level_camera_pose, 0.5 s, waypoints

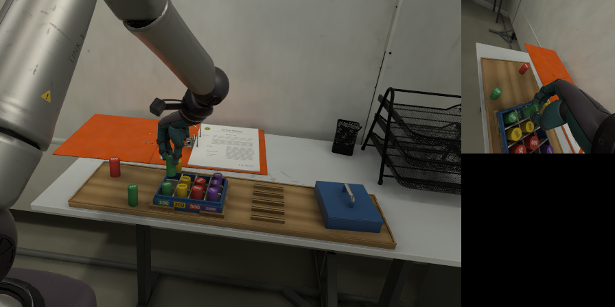R -107 415 807, 0 100 1, -63 -1 78, 15, tips 15 31 124, 24 61 126, 6 61 125, -10 43 56, -22 42 51. Base. Camera 538, 4 44 90, 100 -8 0
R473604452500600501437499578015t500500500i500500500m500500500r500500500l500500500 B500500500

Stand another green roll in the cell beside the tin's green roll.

R473612452499600501437499578001t502513496i498491497m500496498
